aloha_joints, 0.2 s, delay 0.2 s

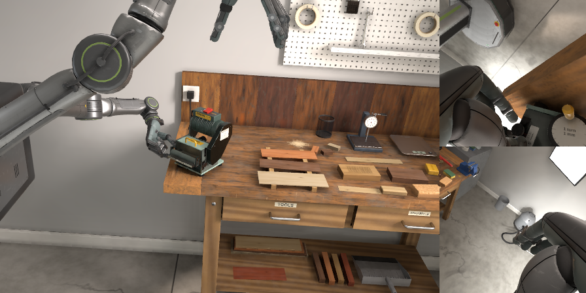R joints 121 6 36 13 -115 27, 708 48 1614, 0 0 -100, 100 0 0, 114, tips 18 -13 147, 25 124 148, 5 125 149, -15 125 145, -33 123 122. L joints 8 67 35 122 -100 125, 466 753 964, 84 -52 -17, 48 55 68, 11, tips 18 -35 148, 18 -76 149, 8 -52 88, -12 -48 79, -26 -47 71. Torso joints 821. Camera 666 -901 1816, 0 90 -44, 100 3 6
[0.145, 1.173, 0.614, 2.138, -1.745, 2.174, 0.10, 0.018, -0.035, 0.148, 0.018, -0.076, 0.149, 0.008, -0.052, 0.088, -0.012, -0.048, 0.079, -0.026, -0.047, 0.071, 2.105, 0.113, 0.627, 0.232, -2.010, 0.475, 1.00, 0.018, -0.013, 0.147, 0.025, 0.124, 0.148, 0.005, 0.125, 0.149, -0.015, 0.125, 0.145, -0.033, 0.123, 0.122, 0.821]

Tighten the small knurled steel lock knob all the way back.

[0.141, 1.175, 0.619, 2.142, -1.744, 2.175, 0.03, 0.018, -0.040, 0.148, 0.018, -0.072, 0.149, 0.008, -0.051, 0.087, -0.012, -0.048, 0.078, -0.025, -0.047, 0.071, 2.105, 0.113, 0.628, 0.232, -2.011, 0.475, 1.00, 0.018, -0.013, 0.147, 0.025, 0.124, 0.148, 0.005, 0.125, 0.149, -0.015, 0.125, 0.145, -0.033, 0.123, 0.122, 0.821]
